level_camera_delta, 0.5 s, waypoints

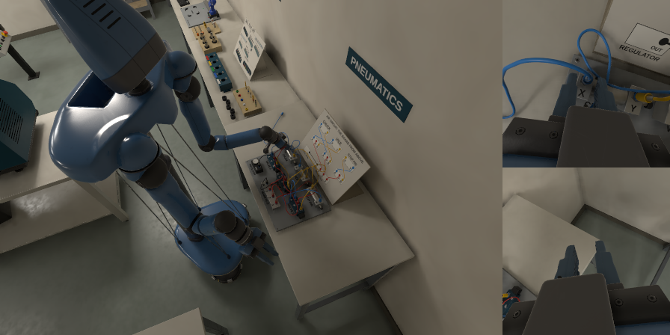R -25 997 293, 67 65 -38, -49 0 -87, 26. L 83 1262 1025, 50 82 27, 47 0 -88, 27. Base. Camera 2134, -8 82 57, 100 10 0

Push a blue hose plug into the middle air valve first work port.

R501500500 L470415507482474489500 B500500500
